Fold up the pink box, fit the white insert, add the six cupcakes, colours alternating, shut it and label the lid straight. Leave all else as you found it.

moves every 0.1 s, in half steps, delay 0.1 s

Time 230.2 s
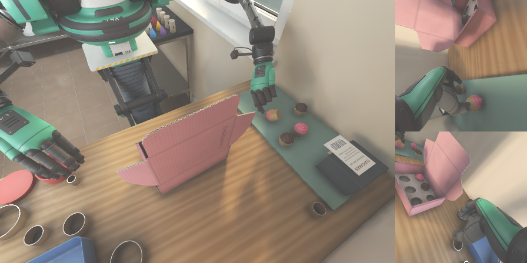C554 R427585299512599493587486452040t515519624i521574626m504574625r487575622l472577609e330571347 L558614368546585477544500590035t515488624i515419626m506456574r490460566l479461560e534558482

hold
L498500499
hold
hold
L507518495500506500500t500502500i500498500
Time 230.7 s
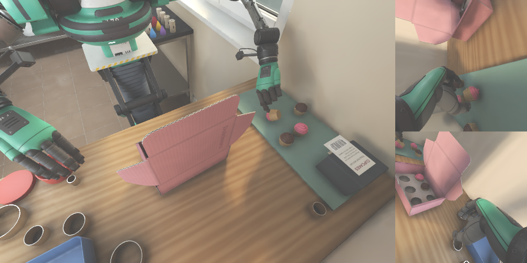C554 R427585299512599493587486452040t515519624i521574626m504574625r487575622l472577609e330571347 L562616371547585477544500590035t515488624i515419626m506456574r490460566l479461560e534557482

L516534488500510500500
L521540487500508500500
L520536488
L518532492
L516528493
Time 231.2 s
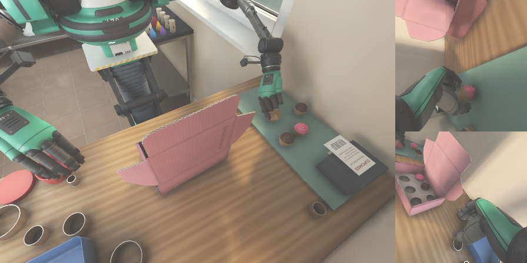C554 R428585299512599493587486452040t515519624i521574626m504574625r487575622l472577609e330571347 L566623368546585475548500588037t515489624i515417626m506456574r490460566l479461560e534564479

L509518496
hold
hold
hold
L500500500500502500500t500494500i500505500
Lt500488500i500511500
